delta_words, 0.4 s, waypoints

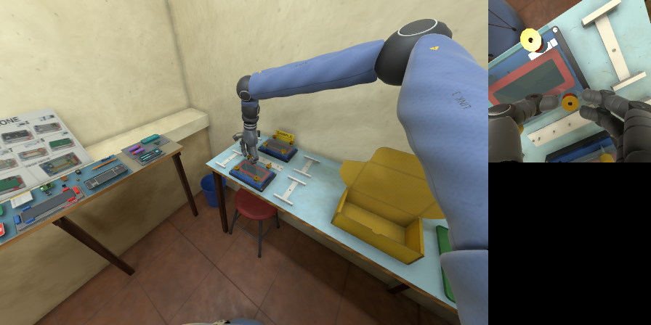R 28 532 665, 1 100 0, -33 0 94, 34, tips 0 -29 158, 15 28 160, -15 27 160. Base. Camera 579, 0 64 76, 100 0 0

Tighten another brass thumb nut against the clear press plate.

R up 2 close 1t500500500i500499500m500500500 B500500500
